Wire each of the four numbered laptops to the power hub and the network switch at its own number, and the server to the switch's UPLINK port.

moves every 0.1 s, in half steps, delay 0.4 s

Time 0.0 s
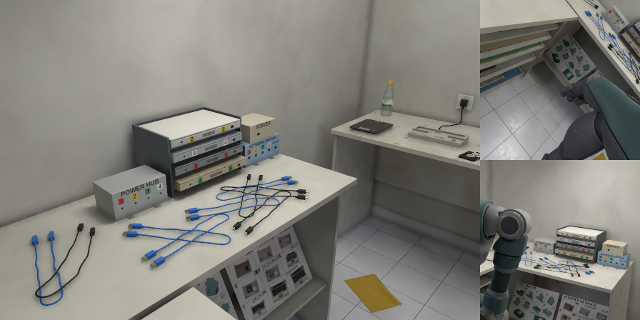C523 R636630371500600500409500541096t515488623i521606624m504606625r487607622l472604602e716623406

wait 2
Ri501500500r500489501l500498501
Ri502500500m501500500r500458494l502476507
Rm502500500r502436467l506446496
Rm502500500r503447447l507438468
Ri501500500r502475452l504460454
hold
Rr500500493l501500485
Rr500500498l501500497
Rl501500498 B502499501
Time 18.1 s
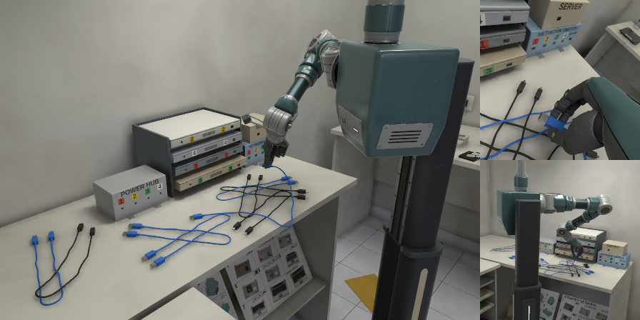C523 R524634562481598505532501595010t515535624i523560625m506560625r490543556l478542551e573538578

R534528606500528500500t502519493m500491496
R521532600500524500500t502521492i499489496m499490495e491514503
R511534586502518501500t502522491
R501530561502510501500t502522492
R496522537502506501500
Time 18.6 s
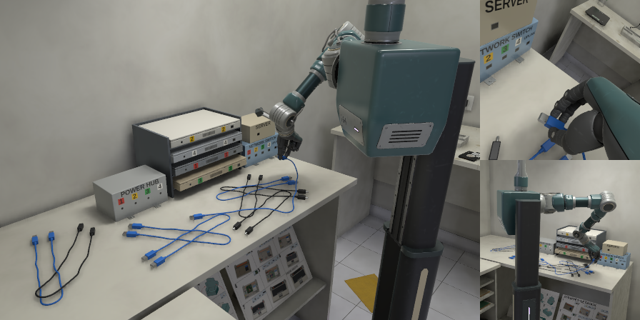C523 R540638589484598511559501581010t515535624i523560625m506560625r490543556l478542551e587533575

R495510515t502520492
Rt501515495i498493497m500493497
hold
hold
Rt501517494i499492497
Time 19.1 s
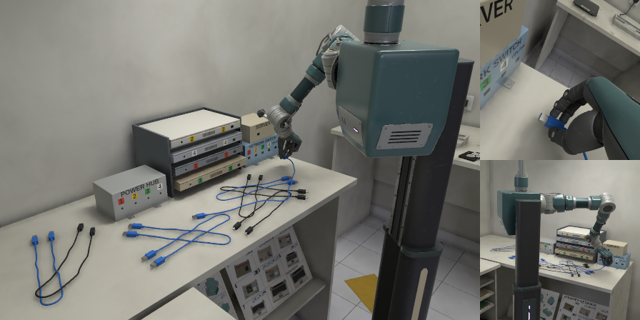C523 R543647610485598514570501571010t515535624i524560625m506559625r490543556l478542551e582536577

Rt501518493i499491497m500492496
R499500497
R497500497
Rt501520493i499490497m500491496
Rm499490496
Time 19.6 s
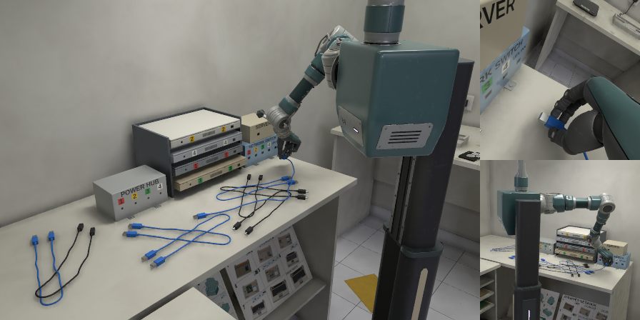C523 R542647611485598514571501571010t515535624i523560625m506559625r490543556l478542551e581536577

Rt502521492
Rt502520493m499491496
R491500508
R479502518t502518494i498491497
R466504531
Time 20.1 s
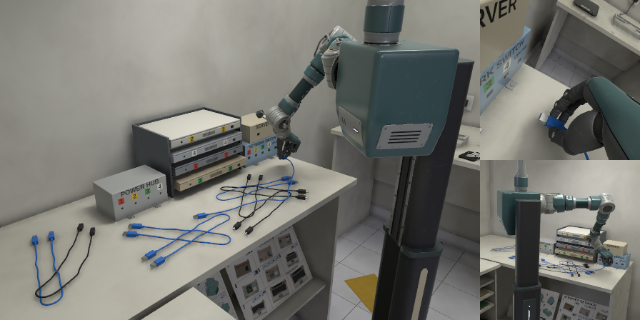C523 R542647611485598514571501571010t515535624i524560625m507560625r490543556l478542551e581536577

R457506540499500497500t501517494i498492497m500492496e445510507
R457506540
R463506536t501516494m500492497
R474502527502500501500
R482498517
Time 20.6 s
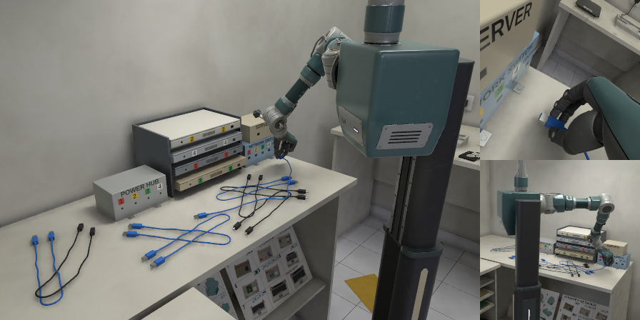C523 R538648615485598514571501571010t515535624i524560625m506560625r490543556l478542551e577537577

R489498509t502518494
R494498506
R497498503
R497498501
R497498503
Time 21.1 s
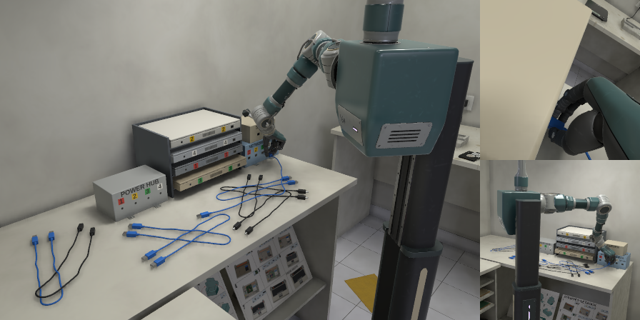C523 R529650624486598514571500571010t515535624i523560625m507560625r490543556l478542551e567540578

R495498503
R495498503
R495498503t502519493i499491497m499491496
R495498503t503521492i498490497m499489495
Rt503524491i498489496m499488494
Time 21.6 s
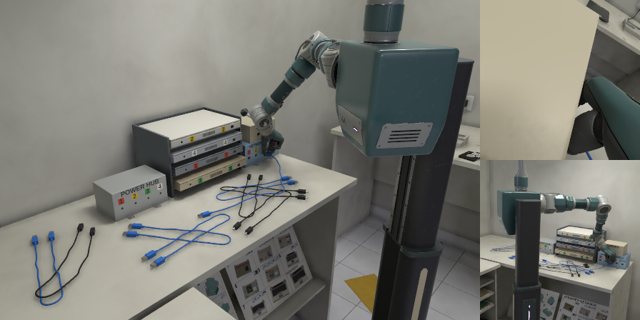C523 R527650626486598514571500571010t515535624i523560625m507560625r490543556l478542551e565540578

hold
Rt504523491
Rt504525489i499488495
R493498502t507539479i497481492m498481490r500500501l500500501
R486498504t508546471i496477489m498477487
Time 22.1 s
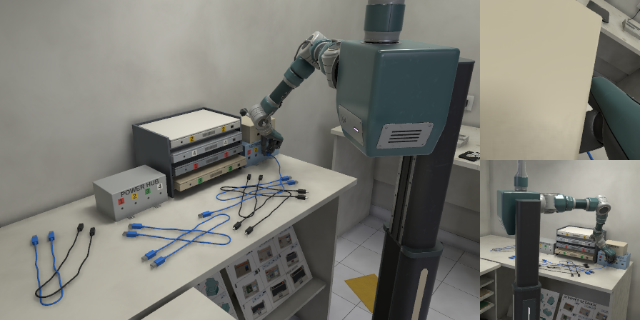C523 R527650627486598514571500571010t514535624i523559625m507560625r490543556l478542551e564540578

R480498504501500503500i496476488m498477486
R475498504501498504500t509546471m498476486r500500499l501500499
R469498504
R465498503
R463498502
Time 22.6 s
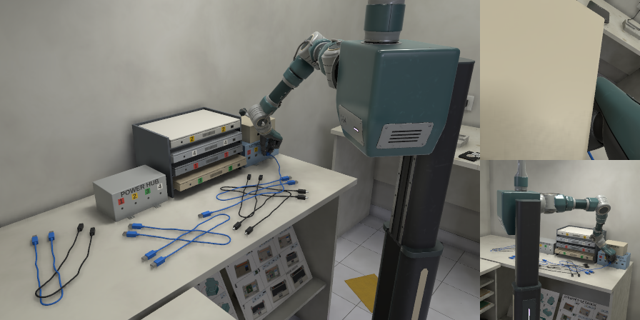C523 R526650627487598514571500571008t513536624i523559625m507560625r490543556l478542551e563541578

R461498504500496506500
hold
hold
R459500497500494506500
R456502494
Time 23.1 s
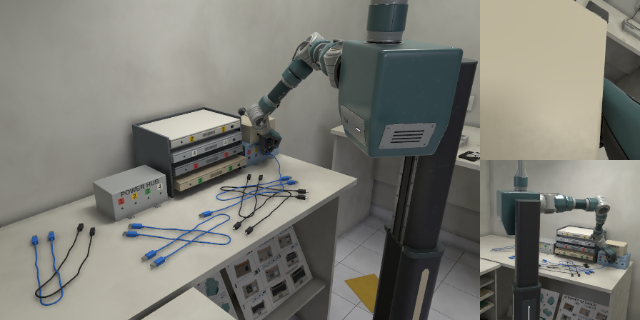C523 R526649628487598514572499570008t512536624i524559625m506560625r490543556l478542551e561541578

R459504497
R461506502
R468504506501494504500
R473500512
R469498511
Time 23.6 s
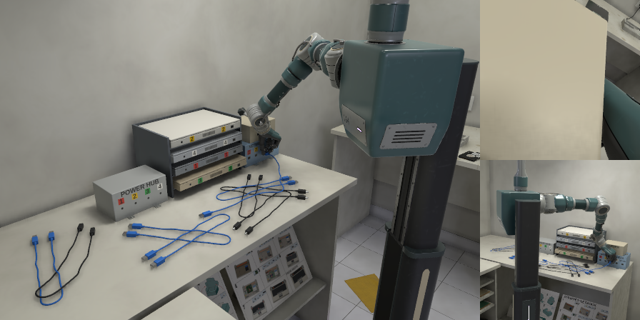C523 R525649628487598514572500569008t512537624i524560625m506560625r490543556l478542551e561542578

R464496507
R459498503
R456500500499494508500
R456500500
hold
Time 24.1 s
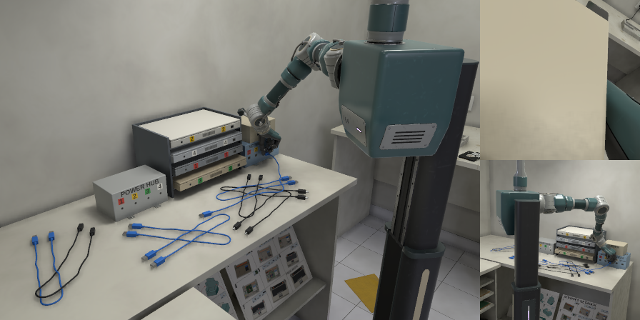C523 R525650628487598514572499570008t512536624i523559625m506560625r490543556l478542551e560542578

hold
R485502499501494504500
R508502496502496501500
R510502495
Rt509546470i495476489m499477487
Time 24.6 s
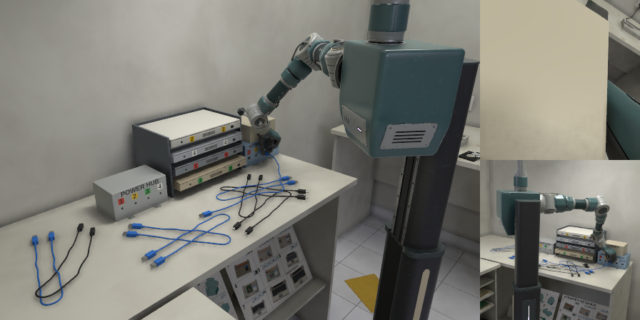C523 R525650628487598513572500569008t512537624i523559625m506560625r490543556l478542551e560542578

R499500496499498502500
hold
Rt506537480i497481492m499482491
R499500496t502514496i500493498m500493498
Rt500499500i501500500m501500500
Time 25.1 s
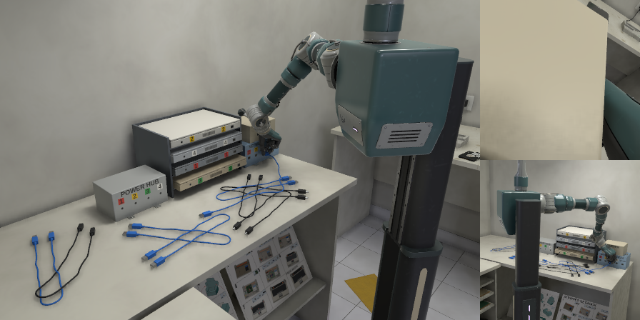C523 R525650628487598514571499570008t514536624i525559625m506560625r490543556l478542551e562541578

Rt500499500i500501500m501501500
Rt500499500i500502500m500502500
Rt500499500i500503500m500502500
Rt500494500i500506500m500506500r500499502l500499501
Rt501492499i500506500m501506500r500497503
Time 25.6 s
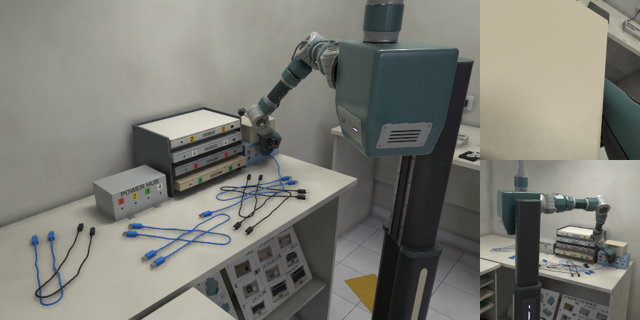C523 R526650628487598514571499571010t514535624i524560625m505560625r490543556l478542551e562541578

Rt501494500i500504500m500504500r500498506l500499504
Rt501498500i499500500m501500500r500499504l501497505
R501498498i500499500m500499500r500500503l501498506
Rr500500502
Rr500500502l500501503
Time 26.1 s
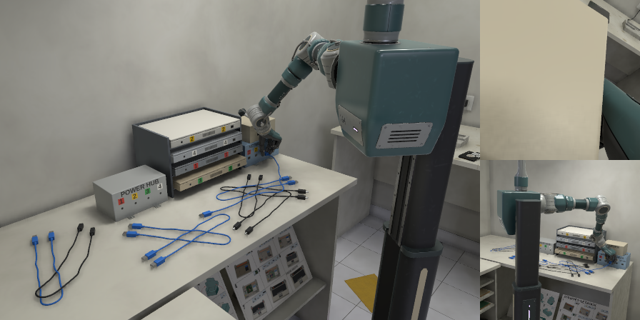C523 R526650628487598514571500571022t514529624i524566625m506566625r490541557l478541551e563541578

R501498496r500500502l500500502
R504496493r500500502
R517490480r500500502
R531482464500498500500r500500502e540490501
R537474439500492500500e562484498
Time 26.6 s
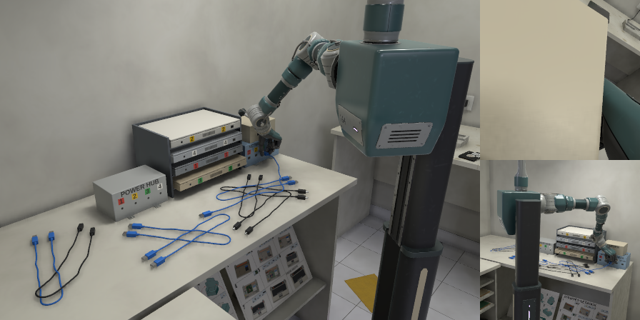C523 R526650628487598514571500571025t515527624i524567625m506567625r490540563l479539558e563541578

R531470413500484500500e565482494
R511472398498476499500
R489478393498468499500
R472484396500464500500
R462490401500462500500
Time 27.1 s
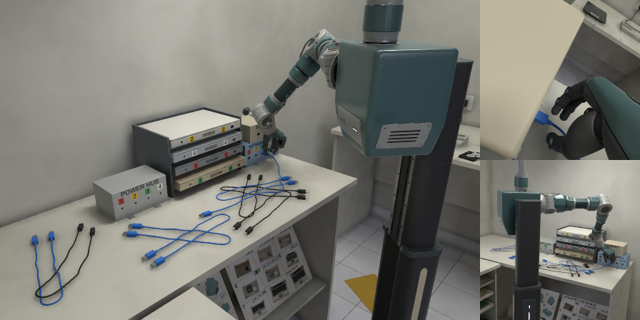C523 R531647620487598514569500572025t515527624i524566625m506567625r490540566l478539559e572538578

R456492405498460499500e482506502
R453494408498458499500e478510503
R451494412500456500500e473514504
R451496414500456500500
R448496415499456502500
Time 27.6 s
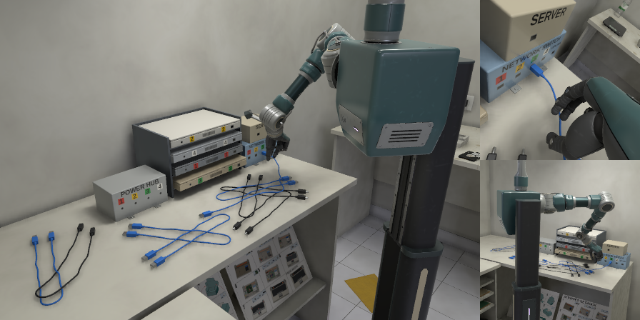C523 R527641593483598509545500589025t515527624i524566625m506567625r490540566l478539559e578534577

R446498415497456501500
R444498416500456500500
R443498418500458500500
R442500415500458500500
R440500415500458500500
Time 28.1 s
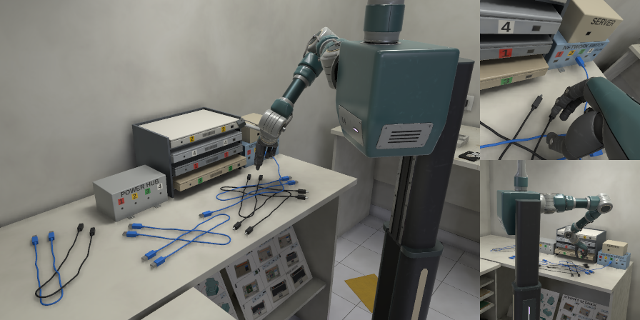C523 R514639569481598501506500600025t515527624i524566625m506567625r490540566l478539559e569537578

R436502413497462501500
R434502413497464501500
R438504416500468500500e422522480
R442506421500474500500e420520473
R453510440499482502500
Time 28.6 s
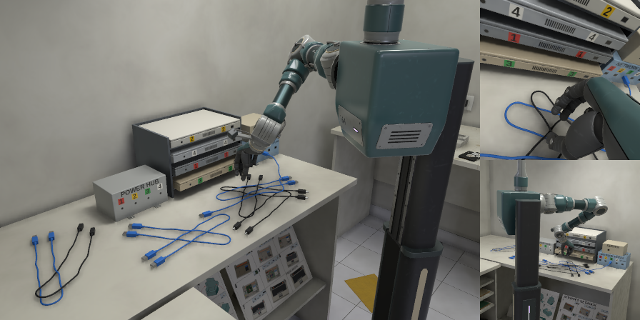C523 R498639546483598493466500594025t515527624i524566625m506567625r490540566l478539559e554544578

R472514459499488502500
R488508479
hold
R503498499500500500500
hold
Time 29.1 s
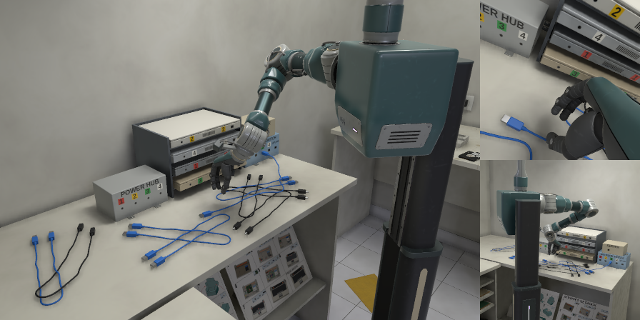C523 R481641525485598488442501582025t515527624i524566625m506566625r490540566l478539559e534550572

R497500495
R483512488500502500500
R469528479502504501500
R462538475502506501500
R465542473
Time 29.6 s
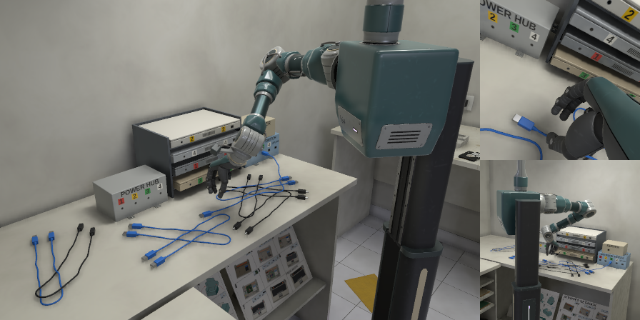C523 R480643523485598488440501580025t515527624i524566625m506566625r490540566l478539559e531551571

R477540482500502500500
R491534490500502500500
R499526497
R501518498
R505510497
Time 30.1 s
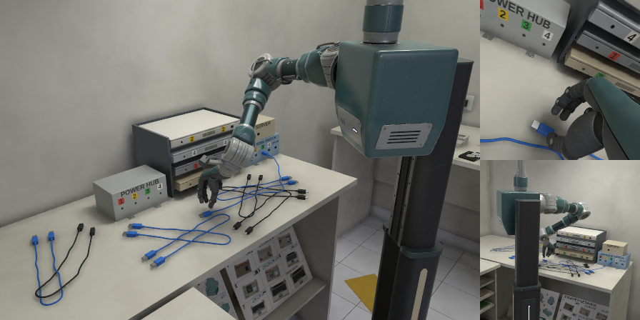C523 R472651518485598489443500582025t515527624i524566625m506567625r490540566l478539559e520557564

R509504499
R510500501
R511500504
R509500503
R508500501
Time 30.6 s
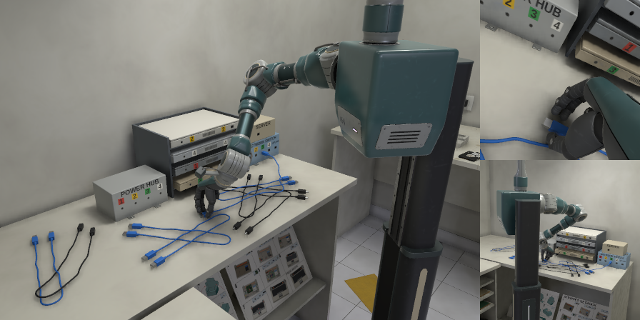C523 R470657517485598489444501583025t515527624i524566625m506566625r490540566l478539559e517561561

hold
hold
hold
hold
R502500501t500503500i500498500m500498500
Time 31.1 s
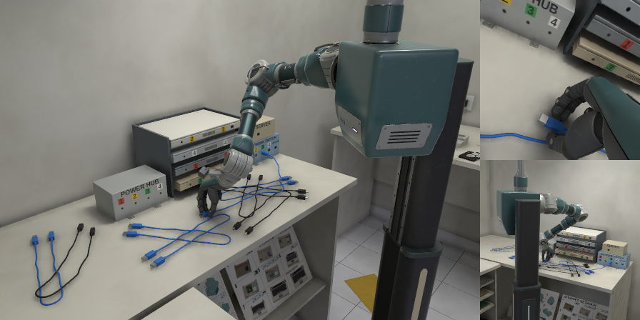C523 R472658518485598489444501583024t515527624i524566625m506566625r490540566l478539559e519561562

R502500501502500501500t500505500i500496500m500496500
Ri500496500m500496500
R503502497t500504500i500495500m500496500
Rt500501500i500499500m500499500
Rt501508498i499497499m500497499r500500499l500501499
Rt501515495i499493498m500493498r500500497l501501497
R503502499t502519493i498491497m500491497
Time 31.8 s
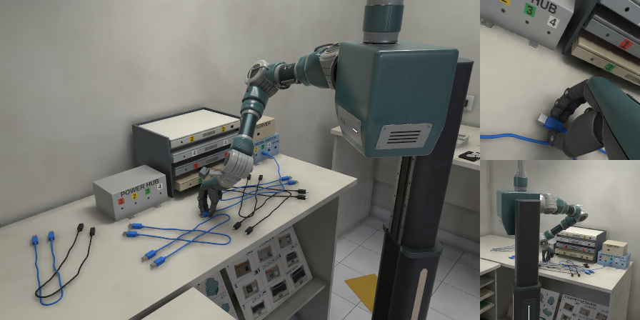C523 R472658518484598490444500583016t515531624i524563625m506563625r490540566l478539559e518561562

Ri499491497r500500497
Rr500500497l500500498
R504498499t502521492i498489496m499489496l500500498
R515484505t504534483i497482493m498483492r500500497l500500498
R527464515500502500500t505536481i497481492m498482491r500501497l501501498
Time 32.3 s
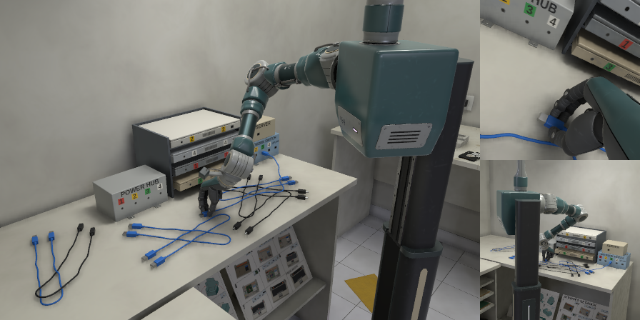C523 R472658518484598490444500583010t515535623i523561625m507560624r490540563l479540557e518561562

R545446530500510500500t504530486i497484494m499485493l500501498
R562438542500520500500t503526489i497486495m501487494r500501497l500501498
R570438549500532500500l500501498
R569444551500540500500t503528487i498485494m500486493r500501498
R565452551501544498500
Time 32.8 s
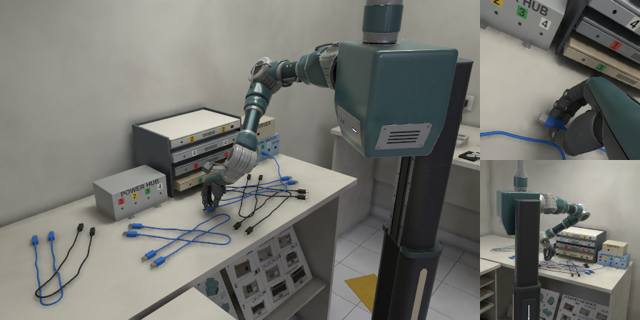C523 R476653521485598490445500583009t515536623i525560625m504559624r490540559l479540554e522559564

R563458551501546498500
R563462551500548500500t503527488m500487493r499502499
R563468551500550500500
R561474550503552499500t503526489i498487495m500487494
R559480549503552499500t503525489
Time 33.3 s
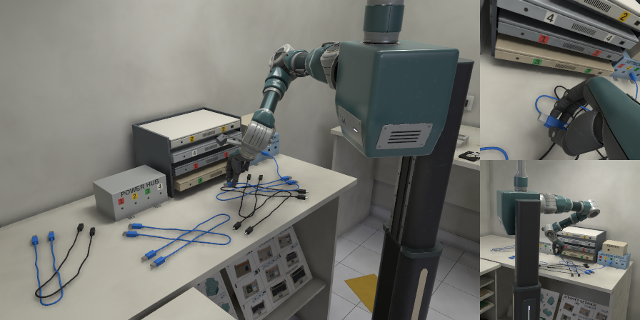C523 R494638535483598495476500597009t515536624i523560625m506560625r490542556l479541551e539550574

R557484551500550500500
R554486552500552500500t502522492i498489496m498489495l500500499
R554490552500552500500t501516494i498491497m499491496
R552492551500552500500e556488502
R552496551501552498500i499492497m500492496e554490501
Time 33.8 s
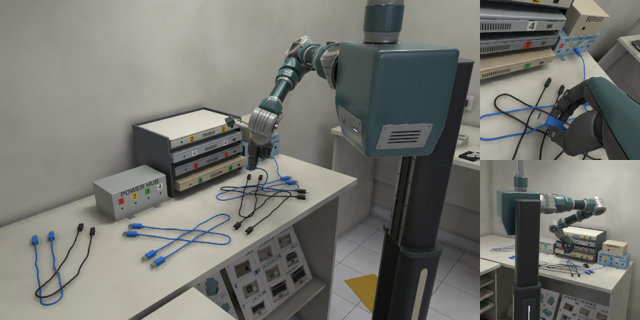C523 R510631549482598504523500597009t515535624i524560625m507560625r490543556l478542551e553544577

R552500551501552498500t501518494i499491497m499491496e551488500
R552502553500552500500t502520493i499490497m499490496e547486497
R550506553502552501500t502521492i498489496m499490495e546494496
R549510554501550498500e537496496
R549514556500550500500t502520492i498490496
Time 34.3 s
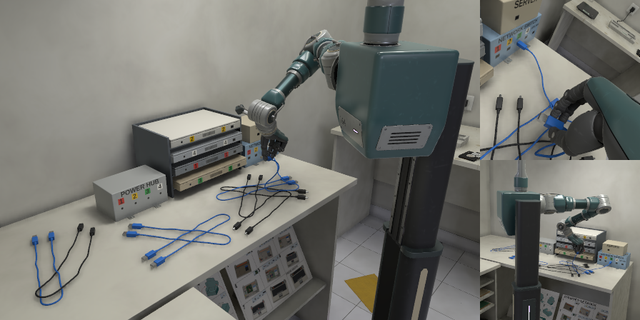C523 R525629564487598512566500575010t515535624i523560625m507560625r490543556l478542550e567539578

R548518558502552501500
R550522559500550500500
R549526561500550500500
R549532561500548500500t502523491i498488496m499489495e504508499
R546538564503546499500t503527489i498486495m499487494e495516503
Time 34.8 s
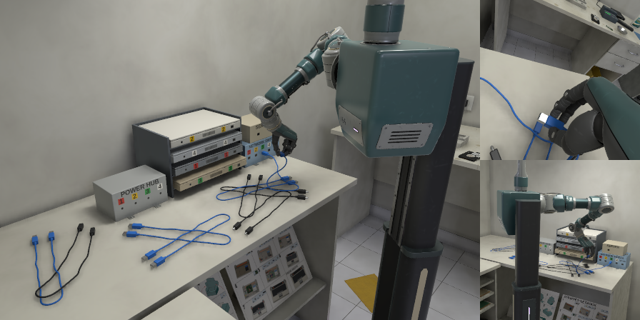C523 R538632580494598517594500535010t515535624i523560625m506559624r490543556l478542550e579537577

R545542566503544499500t503530486i498485494m499485493
R542548563500540500500t503529487m500486493
R538552557500534500500t503528487e443510506
R528550543502524501500t502527488i497486494m500487493e427508505
R518546527502514501500e425510504
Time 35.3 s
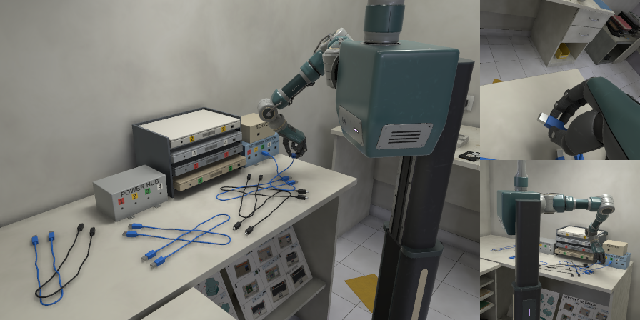C523 R552641597503598518599499490009t515535624i523560625m505559624r490543556l478542550e581538577

R508534513502508501500t502525489i498487495m499488494e440512503
R501522503e458512501
R501514496t502521491i499489496m500490495e472508501
R502508494t501517494i498492497m500492496e479506499
R501502496
